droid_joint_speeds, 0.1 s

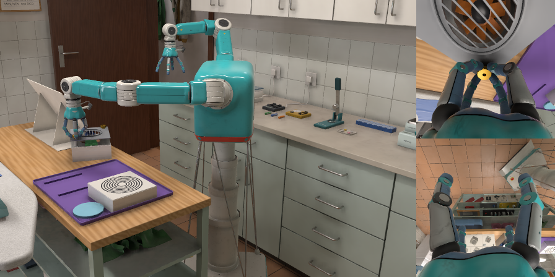R joints -1 127 15 113 -52 86 117, 326 -419 288, 0 0 -100, 0 100 0, 126, tips 0 -73 123, 72 0 123, 0 72 123, -72 0 123. L joints 87 31 -73 42 -90 90 -133, 622 218 115, -1 1 -100, -95 -32 0, 20, tips 0 13 123, 15 0 123, 0 -21 122, -17 0 122. Torso joints 455. Base. Camera -89 1948 710, 8 -94 -32, -100 -9 1

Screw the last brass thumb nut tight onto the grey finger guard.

[0.00, -0.01, -0.01, 0.00, -0.01, 0.00, -0.01, 0.00, 0.000, 0.000, 0.000, 0.000, 0.000, 0.000, 0.000, 0.000, 0.000, 0.000, 0.000, 0.000, 0.00, 0.04, -0.02, 0.07, -0.02, -0.02, -1.88, 0.95, 0.000, 0.035, 0.015, 0.071, 0.015, 0.030, -0.010, -0.085, 0.035, -0.080, 0.015, 0.034, 0.000, 0.000, 0.000, 0.00]
